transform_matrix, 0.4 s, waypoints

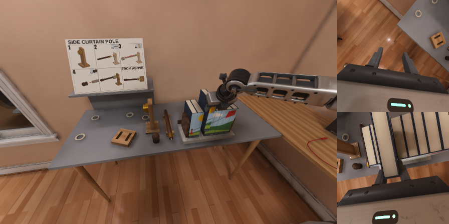R 505 -356 1029, 50 -7 -86, -13 -99 0, 29. L 343 398 1104, 47 17 -87, 34 -94 0, 54. Base. Head -17 37. Camera 123 -26 1358, 76 -24 -60, -30 -96 0
right matrix: 0.857 -0.133 0.499 0.505 -0.116 -0.991 -0.065 -0.356 0.503 -0.002 -0.864 1.029; gripper: 0.029
left matrix: 0.814 0.340 0.471 0.343 0.296 -0.940 0.167 0.398 0.500 0.003 -0.866 1.104; gripper: 0.054
base: 0.000 0.000 0.000
head: -0.300 0.648

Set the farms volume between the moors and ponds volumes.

right matrix: 0.856 -0.141 0.497 0.504 -0.119 -0.990 -0.075 -0.356 0.503 0.005 -0.864 0.974; gripper: 0.019
left matrix: 0.814 0.341 0.470 0.343 0.296 -0.940 0.168 0.397 0.499 0.003 -0.866 1.104
